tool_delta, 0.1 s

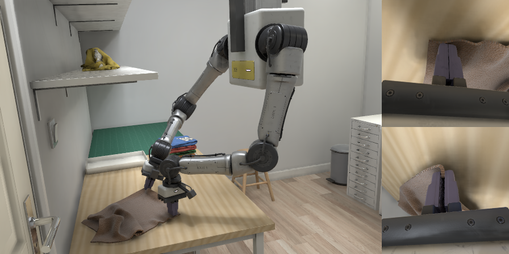R -222 541 1284, -41 91 -9, 88 42 20, 4. L -103 556 1077, -5 100 -3, -81 -6 -58, 0. Base. Camera 576, -1 22 98, 100 6 0

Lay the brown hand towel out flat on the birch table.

R500499500500500500497 L500500495501500500519
